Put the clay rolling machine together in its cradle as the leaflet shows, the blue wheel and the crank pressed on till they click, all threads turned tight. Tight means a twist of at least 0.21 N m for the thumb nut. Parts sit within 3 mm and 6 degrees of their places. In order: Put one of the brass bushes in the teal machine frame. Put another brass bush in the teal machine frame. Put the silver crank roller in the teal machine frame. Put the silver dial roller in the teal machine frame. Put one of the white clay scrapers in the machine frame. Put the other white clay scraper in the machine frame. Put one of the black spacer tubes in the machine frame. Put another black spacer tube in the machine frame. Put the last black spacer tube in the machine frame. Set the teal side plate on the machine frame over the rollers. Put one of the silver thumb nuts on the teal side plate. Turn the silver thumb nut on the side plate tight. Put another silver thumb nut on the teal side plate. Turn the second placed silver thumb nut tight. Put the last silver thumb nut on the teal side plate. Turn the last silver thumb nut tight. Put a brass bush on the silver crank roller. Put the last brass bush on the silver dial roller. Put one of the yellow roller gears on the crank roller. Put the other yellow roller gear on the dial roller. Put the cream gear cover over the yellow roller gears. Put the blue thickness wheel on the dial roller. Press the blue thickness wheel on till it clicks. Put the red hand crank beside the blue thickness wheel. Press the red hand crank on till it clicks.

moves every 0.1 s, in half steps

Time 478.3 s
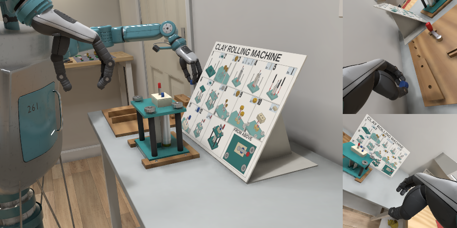C518 R456536414500600500600500508047t515515624i524578625m506578625e391531370 L515578607510599510432500574014t515467624i524437625m506437625e426532632

L480468398498484501500t501483494
L480470398498486501500
L480468398498486501500
L478468399498486501500e522486491
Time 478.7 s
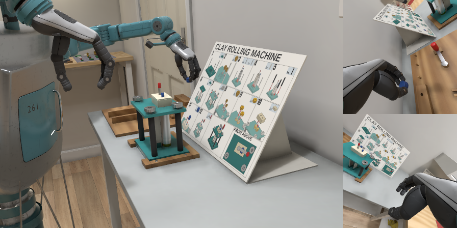C518 R456536414500600500600500508047t515515624i524578625m506578625e391531370 L510571585509599511425500566014t515467624i524437625m506437625e426531632

L478470399498486501500e528482489
Re500498500 L480468398498486501500
L481470400498486501500
L479468401500484500500
